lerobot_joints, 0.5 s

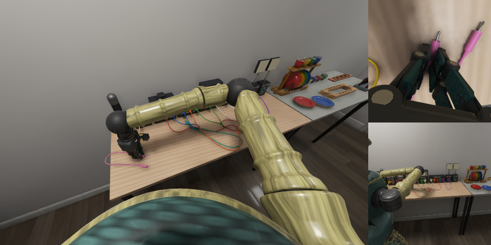R joints 93 -1 85 114 -88 -85 -154, 428 264 859, 0 -3 -100, -100 4 0, 10. Torso joints 565. Base. Head 5 46. Camera 131 6 1415, 70 6 -72, 8 -100 0
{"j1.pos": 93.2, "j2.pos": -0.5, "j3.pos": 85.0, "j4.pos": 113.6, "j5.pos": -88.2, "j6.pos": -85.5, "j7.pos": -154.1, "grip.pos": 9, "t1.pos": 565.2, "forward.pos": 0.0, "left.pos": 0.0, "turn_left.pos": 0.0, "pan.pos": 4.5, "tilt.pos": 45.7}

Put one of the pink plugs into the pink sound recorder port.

{"j1.pos": 94.4, "j2.pos": -0.3, "j3.pos": 86.8, "j4.pos": 113.7, "j5.pos": -86.3, "j6.pos": -86.7, "j7.pos": -154.2, "grip.pos": 0, "t1.pos": 562.7, "forward.pos": 0.0, "left.pos": 0.0, "turn_left.pos": 0.0, "pan.pos": 4.5, "tilt.pos": 45.7}
